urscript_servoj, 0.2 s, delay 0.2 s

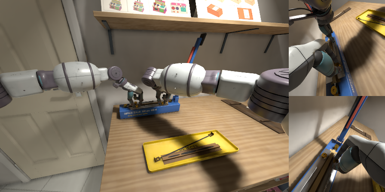R joints 135 12 -99 79 63 -100 126, 894 40 95, 17 6 -98, 52 -85 3, 6, tips 22 39 153, 24 75 155, 9 56 78. L joints -41 126 77 95 113 -51 -25, 810 213 97, 2 -3 -100, -53 85 -3, 5, tips 22 -41 153, 23 -77 155, 9 -56 78. Torso joints 283. Base. Head 14 26. Camera 266 22 443, 87 22 -44, 24 -97 0
servoj([2.3553, 0.2065, -1.7206, 1.3810, 1.0951, -1.7482, 2.2033]) # right
rq_move(243) # right
set_thumb([0.022, 0.039, 0.153]) # right
set_index([0.024, 0.075, 0.155]) # right
set_middle([0.009, 0.056, 0.078]) # right
servoj([-0.7168, 2.1917, 1.3504, 1.6501, 1.9699, -0.8912, -0.4353]) # left
rq_move(244) # left
set_thumb([0.022, -0.041, 0.153]) # left
set_index([0.023, -0.077, 0.155]) # left
set_middle([0.009, -0.056, 0.078]) # left
set_torso([0.283])
set_base([0.000, 0.000, 0.0000])
set_head([0.2427, 0.4527])

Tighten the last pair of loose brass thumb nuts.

rq_move(238) # right
set_thumb([0.022, 0.038, 0.153]) # right
set_index([0.024, 0.076, 0.155]) # right
servoj([-0.7161, 2.1946, 1.3496, 1.6480, 1.9696, -0.8923, -0.4337]) # left
rq_move(238) # left
set_thumb([0.022, -0.039, 0.153]) # left
set_index([0.024, -0.076, 0.155]) # left
